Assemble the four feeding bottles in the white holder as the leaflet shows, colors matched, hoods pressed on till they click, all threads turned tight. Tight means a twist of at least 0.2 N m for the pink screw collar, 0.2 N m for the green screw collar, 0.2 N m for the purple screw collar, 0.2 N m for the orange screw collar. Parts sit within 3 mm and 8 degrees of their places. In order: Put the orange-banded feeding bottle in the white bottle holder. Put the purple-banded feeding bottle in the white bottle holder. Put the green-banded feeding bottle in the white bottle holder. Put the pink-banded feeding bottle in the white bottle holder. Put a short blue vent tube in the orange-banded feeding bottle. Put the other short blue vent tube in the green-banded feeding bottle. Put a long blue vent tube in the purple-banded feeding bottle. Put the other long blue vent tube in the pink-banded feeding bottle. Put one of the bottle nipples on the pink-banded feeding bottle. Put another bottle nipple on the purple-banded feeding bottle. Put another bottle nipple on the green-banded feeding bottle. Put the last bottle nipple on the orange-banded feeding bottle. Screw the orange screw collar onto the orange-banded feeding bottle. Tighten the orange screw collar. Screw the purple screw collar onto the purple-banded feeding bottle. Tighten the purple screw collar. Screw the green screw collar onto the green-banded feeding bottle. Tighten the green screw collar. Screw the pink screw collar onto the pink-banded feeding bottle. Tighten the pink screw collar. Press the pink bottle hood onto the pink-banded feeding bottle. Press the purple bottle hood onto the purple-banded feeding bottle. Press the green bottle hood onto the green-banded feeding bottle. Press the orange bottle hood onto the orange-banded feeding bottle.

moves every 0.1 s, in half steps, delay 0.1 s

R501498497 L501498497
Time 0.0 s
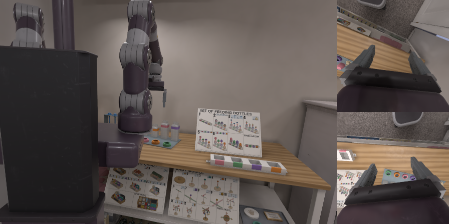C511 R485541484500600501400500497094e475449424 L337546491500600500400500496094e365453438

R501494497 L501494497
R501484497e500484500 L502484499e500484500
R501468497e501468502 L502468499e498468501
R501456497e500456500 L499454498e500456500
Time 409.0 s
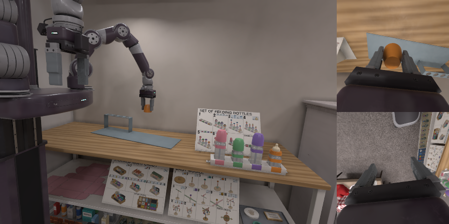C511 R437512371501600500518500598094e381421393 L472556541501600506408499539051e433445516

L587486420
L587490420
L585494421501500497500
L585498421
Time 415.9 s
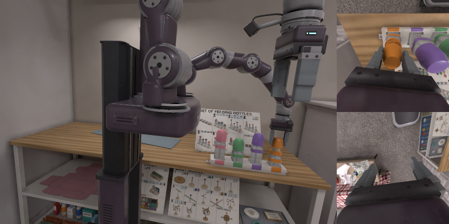C511 R565512343501600500520500598094e509421366 L650583474503600507408500539052e594482467

hold
hold
hold
hold
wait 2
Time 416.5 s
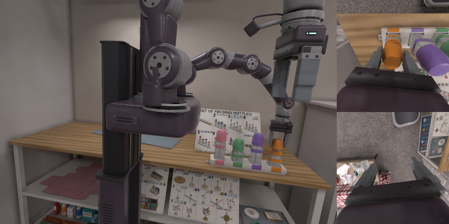C511 R565512343501600500520500598094e509421366 L650584474503600507408500539056e594483467

hold
L497504499
L497512499
L497516499
L497516499
L497516499
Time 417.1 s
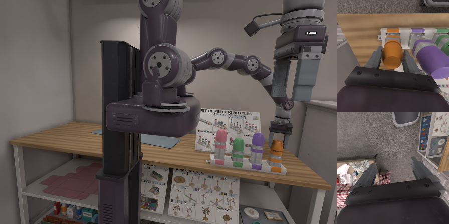C511 R565512343501600500520500598094e509421366 L650586474503600507408500539056e594485467

L497516499
hold
hold
hold
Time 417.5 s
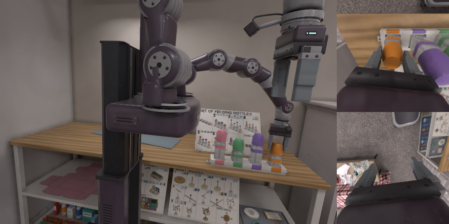C511 R565512343501600500520500598094e509421366 L650589474503600507408500539056e595487467

hold
L498508501
L498512501
L497518499
L497522499
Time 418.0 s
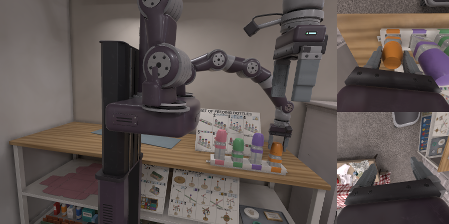C511 R564512343501600500520500598094e509421366 L650589474503600507408500539056e595488467

L497524499
L497520499
L497512499
L497502499
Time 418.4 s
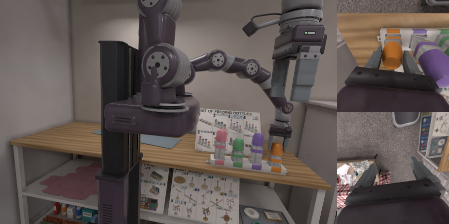C511 R564512343501600500520500598094e509421366 L650589474504600507408500538056e595488467

L497494499
L497486499
L497482499
hold
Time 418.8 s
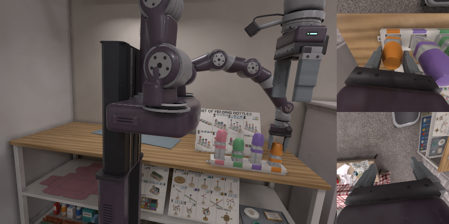C511 R565512343500600500520500598094e509421366 L650589474503600507408500539056e595487467

L496492498
hold
hold
hold
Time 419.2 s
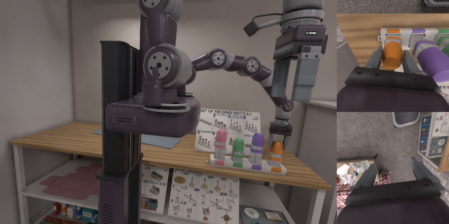C511 R565512343501600500520500598094e509421366 L650587474503600507408500539056e595485467

L497498499
hold
hold
L497504499
L499510498
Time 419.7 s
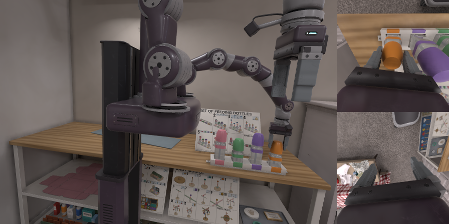C511 R565512343501600500520500598094e509421366 L650587474503600507408500539056e595485467

L499512498
L499508498
hold
hold
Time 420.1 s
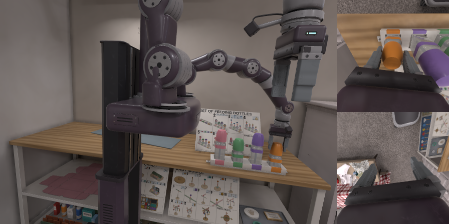C511 R565512343501600500520500598094e509421366 L650589474503600507408500538056e595487467

hold
L499502498498500501519
hold
hold
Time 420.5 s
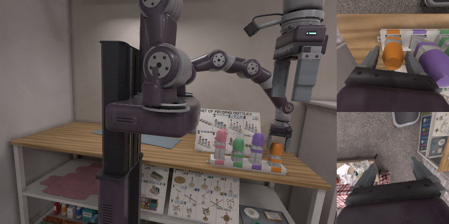C511 R565512343501600500520500598094e509421366 L650590474502600506408500539075e595488467

hold
L496494501
L496472498
L496448493
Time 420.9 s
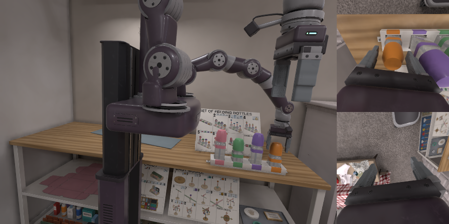C511 R565512343501600500520500598094e509421366 L650589474502600506408500539075e595488467

L496426483
L493416474
L489412464500500500500
L488416460
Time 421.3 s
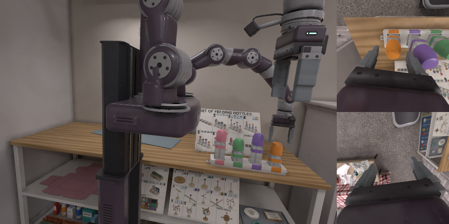C511 R565512343500600500520500598094e509421366 L649574470503600506408500539075e593476465

L487426458
L488440460
L491466468
L494486476
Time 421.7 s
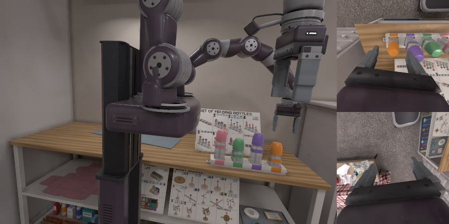C511 R565512343500600500520500598094e509421366 L647560461503600506408501539075e588465461

hold
hold
hold
L496498501
hold
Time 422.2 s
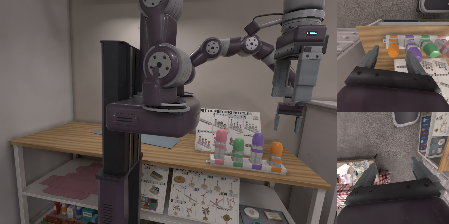C511 R565512343501600500520500598094e509421366 L647559459503600506408500539075e588464459

L497498499
hold
hold
hold
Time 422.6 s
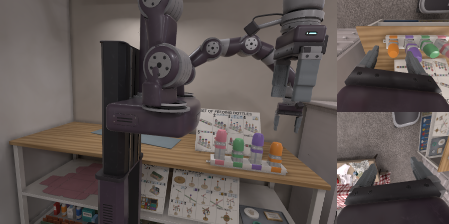C511 R565512343501600500520500598094e509421366 L647559459503600506408500539075e587464459

hold
hold
hold
hold
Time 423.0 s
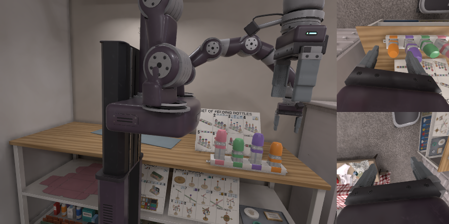C511 R565512343501600500520500598094e509421366 L647559459503600506408500539075e587464459

done
